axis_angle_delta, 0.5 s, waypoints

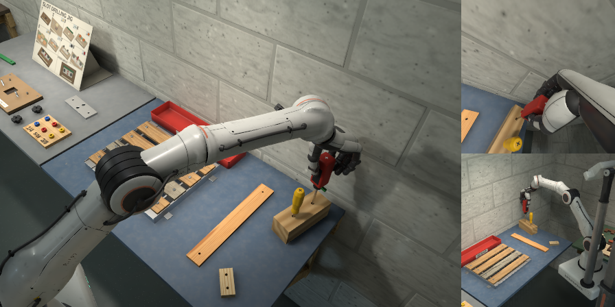R 880 -8 1104, 0 0 -100, 100 6 0, 36, tips 21 38 176, 29 95 178, 5 95 178, -18 89 173, -39 91 155. Base. Camera 251 -463 1875, 39 59 -71, 84 -54 2

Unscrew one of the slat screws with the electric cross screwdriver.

position: -3.4 5.2 3.1; rotation: 0.01 0.01 -1.00 2.4; gripper: 2.1; thumb: 0.3 3.4 -1.1; index: -0.1 -2.1 -0.6; middle: 0.0 -1.2 -0.4; ring: 0.0 0.1 0.0; little: 0.0 0.0 0.0
